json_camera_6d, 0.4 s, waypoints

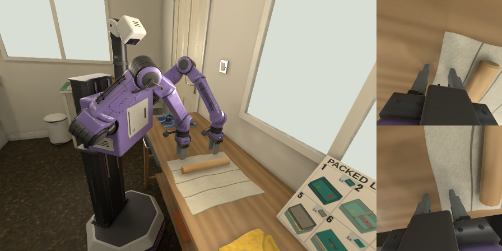R -41 161 933, -8 91 41, 40 41 -82, 44. L 147 145 1005, -8 91 41, 39 41 -82, 44. Base. Camera 1357, 9 -90 -43
{"right": {"position": [-0.041, 0.161, 0.933], "rotation": [0.914, -0.095, 0.395, 0.398, 0.406, -0.822], "gripper": 0.044}, "left": {"position": [0.147, 0.145, 1.005], "rotation": [0.915, -0.099, 0.390, 0.395, 0.407, -0.824], "gripper": 0.044}, "base": [0.000, 0.000, 0.000]}

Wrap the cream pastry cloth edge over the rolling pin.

{"right": {"position": [-0.042, 0.184, 0.939], "rotation": [0.914, -0.100, 0.393, 0.399, 0.402, -0.824], "gripper": 0.044}, "left": {"position": [0.146, 0.169, 1.011], "rotation": [0.915, -0.101, 0.390, 0.396, 0.403, -0.825], "gripper": 0.044}, "base": [0.000, 0.000, 0.000]}
